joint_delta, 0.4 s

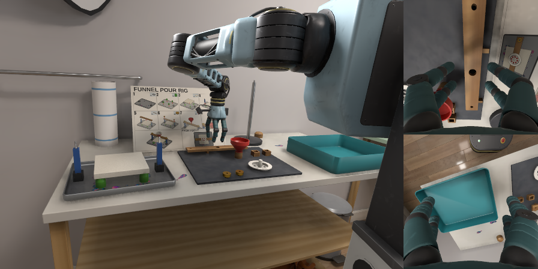R joints 110 54 -94 109 -75 98 145, 442 -209 289, 0 0 -100, 0 100 0, 112, tips 19 -66 131, 19 66 131, -19 66 131, -19 -66 131. L joints 87 47 -103 77 -88 75 47, 545 291 80, -1 0 -100, 96 29 -1, 52, tips 18 34 131, 19 -34 131, -19 -33 131, -19 34 131. Torso joints 714. Base. Camera -390 389 338, 96 -4 -26, -3 -100 6

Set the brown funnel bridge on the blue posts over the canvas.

R500500500500500500499500 L494483501482498492500500t500500500i500499500m500500500r500500500 B500500500
